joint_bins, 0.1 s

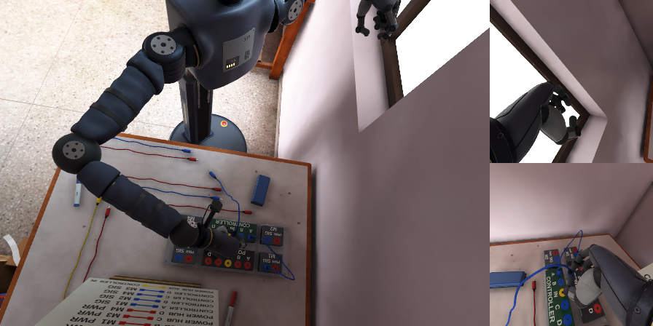R joints 86 72 -104 93 119 -32 -2, 552 -318 185, -9 47 -88, 98 21 1, 3, tips 18 34 106, 19 58 108, 6 46 62, -10 43 55, -22 42 50. L joints 13 124 44 136 93 -66 72, 386 212 587, 50 0 -87, -87 0 -50, 12, tips 17 -28 106, 17 -66 108, 6 -43 74, -10 -40 66, -21 -39 60. Torso joints 770. Base. Camera 552 -450 1044, -19 34 -92, 62 77 16

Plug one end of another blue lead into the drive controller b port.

111 122 132 124 144 148 125 0 128 130 127 128 127 127 128 128 128 128 128 128 128 128 128 128 128 128 128 128 128 129 32 128 128 128 128 128 128 128 128 128 128 128 128 128 128 128 128 128 128 128
